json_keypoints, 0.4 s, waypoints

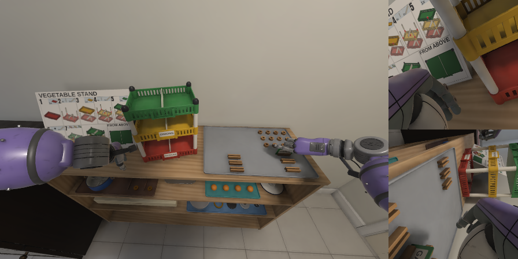R 571 -331 92, 74 13 -66, -15 99 2, 71, tips 15 -12 123, 15 106 124, 6 43 74, -10 40 66. L 350 345 97, 0 0 -100, -77 -64 0, 26, tips 15 -26 124, 23 -68 125, 6 -67 126, -10 -40 66. Base. Head 11 42. Camera 113 15 539, 73 14 -67, 19 -98 0
{"right": {"points": [482.4, -346.2, 171.5, 578.1, -376.1, 91.2, 564.0, -285.7, 92.9], "thumb": [14.9, -11.9, 123.0], "index": [15.2, 105.6, 123.7], "middle": [6.1, 43.5, 74.0], "ring": [-9.7, 40.2, 66.1]}, "left": {"points": [349.9, 344.9, 216.7, 332.4, 330.5, 96.7, 367.9, 360.2, 96.8], "thumb": [14.8, -26.1, 124.0], "index": [23.4, -67.5, 125.3], "middle": [5.8, -67.2, 125.6], "ring": [-9.5, -39.9, 66.0]}, "base": [0.0, 0.0, 0.000], "head": [0.186, 0.731]}

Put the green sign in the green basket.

{"right": {"points": [498.2, -363.4, 159.3, 592.7, -396.5, 78.9, 580.6, -305.7, 79.5], "thumb": [14.9, -11.6, 123.0], "index": [15.3, 105.6, 123.8], "middle": [6.1, 43.8, 73.5], "ring": [-9.8, 40.2, 65.7]}, "left": {"points": [350.0, 345.0, 216.7, 332.4, 330.6, 96.6, 367.9, 360.3, 96.7], "thumb": [14.8, -26.2, 124.0], "ring": [-9.5, -39.9, 66.1]}, "base": [-0.1, 0.0, 0.000]}
